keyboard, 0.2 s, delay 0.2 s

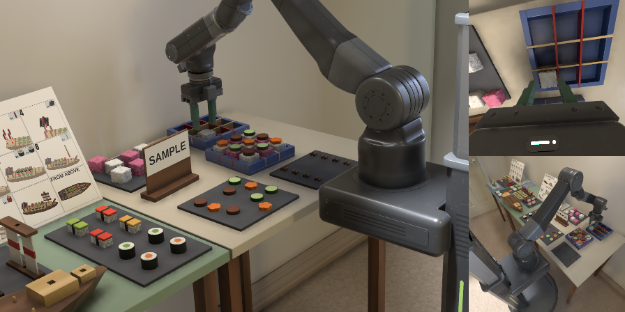R -128 732 2038, 0 100 0, 75 0 67, 46. Base. Camera 800, -2 38 93, 100 6 0

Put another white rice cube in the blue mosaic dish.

> a31 r7 s15 e16
